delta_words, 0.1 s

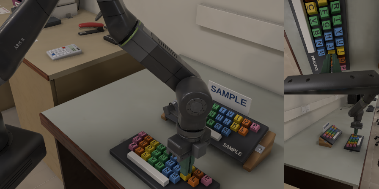R 119 600 587, 0 100 0, 78 0 62, 5. Base. Camera 654, 0 53 85, 100 0 0

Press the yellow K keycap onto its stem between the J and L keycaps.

R down 1 cw 1 open 3
